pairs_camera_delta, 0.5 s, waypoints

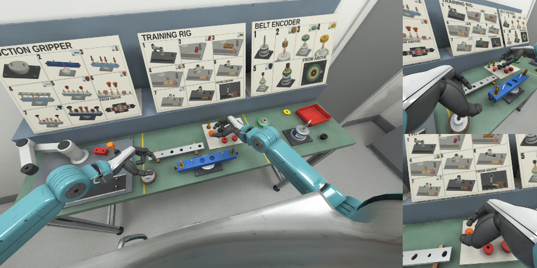R 60 -13 657, -74 32 60, 12 -81 58, 13, tips 15 27 124, 15 67 125, 7 44 74. L -178 108 541, 67 42 62, 3 81 -58, 27, tips 15 -18 124, 16 -76 125, 6 -43 75. Base. Head -14 54. Camera 615, 0 -58 -81

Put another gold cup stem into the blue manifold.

R: position x=+56 y=-51 z=+63 rotation rx=+0.3 ry=+5.0 rz=+7.1 grip=-1 thumb thumb_x=+0 thumb_y=+0 thumb_z=+0 index index_x=+0 index_y=+0 index_z=+0 middle middle_x=+0 middle_y=+0 middle_z=+0 | L: position x=+0 y=-1 z=+1 grip=+1 thumb thumb_x=+0 thumb_y=+0 thumb_z=+0 index index_x=+0 index_y=+0 index_z=+0 middle middle_x=+0 middle_y=+0 middle_z=+0 | base forward=-1 left=+0 turn_left=+0.0 | head pan=-0.5 tilt=-0.3
